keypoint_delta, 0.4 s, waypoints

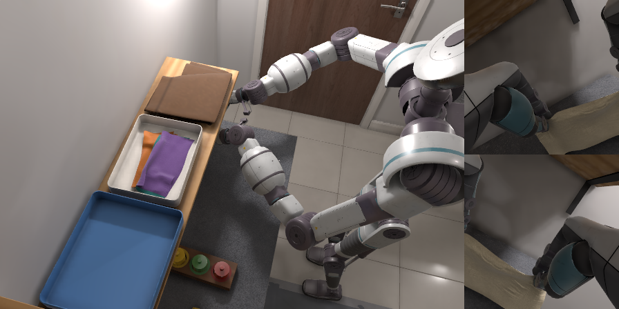R -45 1409 1233, -40 92 4, -88 -40 25, 0, tips 21 44 153, 30 59 154, 8 57 153. L -94 1406 1064, -37 91 17, 88 41 -25, 0, tips 19 -47 154, 30 -62 155, 6 -64 154. Base. Camera 1522, 3 82 58, 100 -4 0

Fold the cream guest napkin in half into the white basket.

R528478492491497500484491502t504529488i499482491m500493496 L531477490486495503486493502t506465485i498522490m501509496 B500500500
